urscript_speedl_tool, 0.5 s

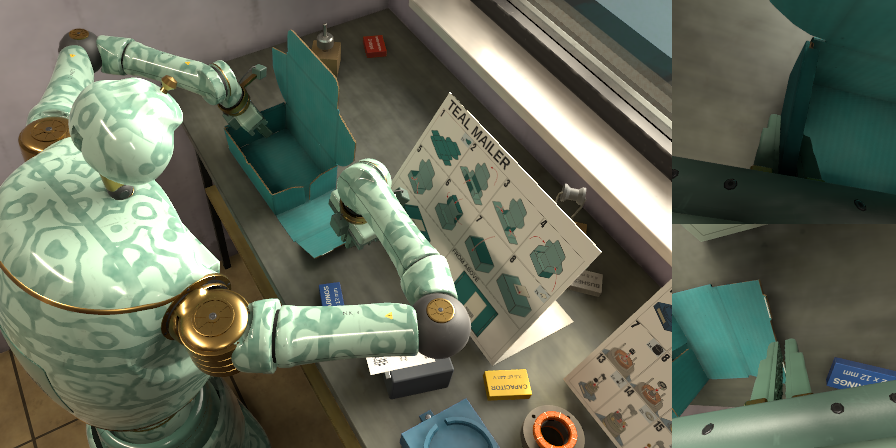R 27 1052 760, -11 98 16, 52 19 -83, 5. L -165 1094 1105, 39 89 25, 52 1 -85, 9. Base. Camera 1116, 0 80 60, 100 0 0

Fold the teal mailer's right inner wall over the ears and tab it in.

speedl(in_tool([0.000, 0.019, 0.068, 0.02, 0.00, 0.00]), a=5) # right
rq_move(255) # right
speedl(in_tool([0.000, 0.000, 0.000, 0.00, 0.00, 0.00]), a=5) # left
rq_move(236) # left
set_base([0.000, 0.000, 0.000])
